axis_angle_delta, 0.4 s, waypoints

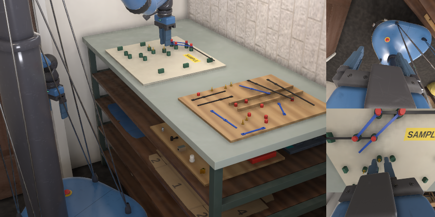R 632 -7 839, 0 0 -100, -27 -96 0, 22. L 151 216 628, 0 0 -100, 0 -100 0, 94. Base. Camera -876 -1206 1508, 69 56 -46, 62 -79 -4

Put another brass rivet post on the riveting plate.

right position: -7.4 -13.2 0.7
left position: 0.0 0.0 0.0
base: 0.0 0.0 0.0
